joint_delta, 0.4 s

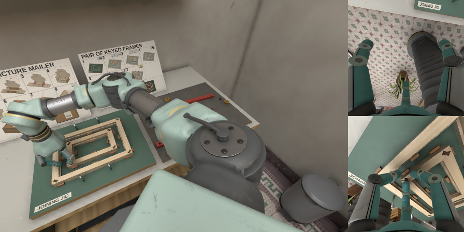R joints 78 30 -88 76 -131 100 -56, 581 -199 59, 0 0 -100, -33 -95 0, 23, tips 0 -20 147, 17 10 147, -17 10 146. L joints 108 27 -94 108 -108 109 -45, 444 86 279, 0 0 -100, 0 -100 0, 142, tips 0 82 147, 71 -41 147, -71 -41 147. Torso joints 440. Base. Head -65 44. Camera 62 -75 619, 29 -65 -70, -91 -42 0

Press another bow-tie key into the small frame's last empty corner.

R496497500494500495499501t500500500i500500500m500500500 L500500500498500500499500 B500500500
